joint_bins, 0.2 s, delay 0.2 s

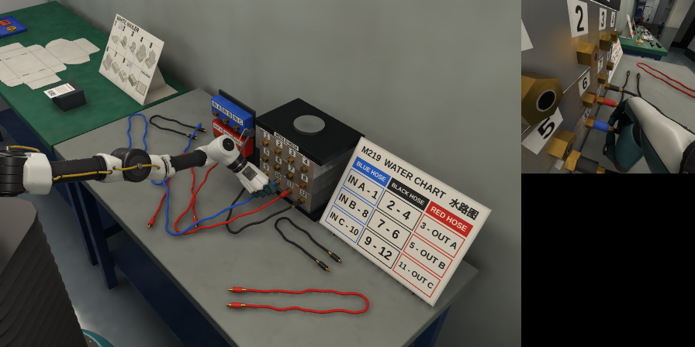R joints 54 40 13 -24 -59 125, 430 -776 896, 35 -34 -87, -71 -71 0, 0, tips 13 38 103, 18 61 107, 6 43 69, -10 41 61, -21 39 54. Torso joints 363. Base. Camera -837 -871 2010, 77 7 -64, 10 -99 1

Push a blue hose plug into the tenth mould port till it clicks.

108 130 156 141 123 124 31 128 128 128 128 128 128 128 128 128 128 128 129 128 128 129 129 128 128 128
